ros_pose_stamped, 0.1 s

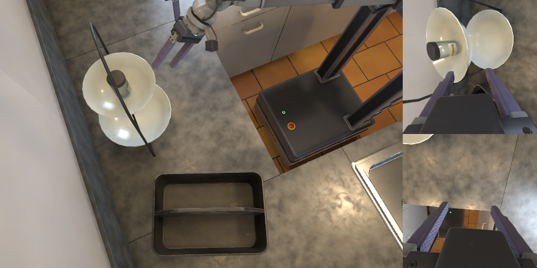R 754 -270 301, 0 0 -100, 0 -100 0, 80. L 858 -47 365, 68 7 -73, -72 -14 -68, 59. Camera 943 418 1124, -12 -29 -95, -92 40 -1
right_pose: {position: {x: 0.7538, y: -0.2704, z: 0.3008}, orientation: {x: -1.000, y: 0.000, z: 0.001, w: 0.000}}
right_gripper: {position: 0.0800}
left_pose: {position: {x: 0.8581, y: -0.0467, z: 0.3646}, orientation: {x: -0.711, y: 0.601, z: -0.254, w: 0.263}}
left_gripper: {position: 0.0589}

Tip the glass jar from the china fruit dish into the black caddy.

right_pose: {position: {x: 0.7539, y: -0.2703, z: 0.3004}, orientation: {x: -1.000, y: 0.000, z: 0.000, w: 0.000}}
left_pose: {position: {x: 0.8627, y: -0.0650, z: 0.3728}, orientation: {x: -0.670, y: 0.633, z: -0.270, w: 0.278}}
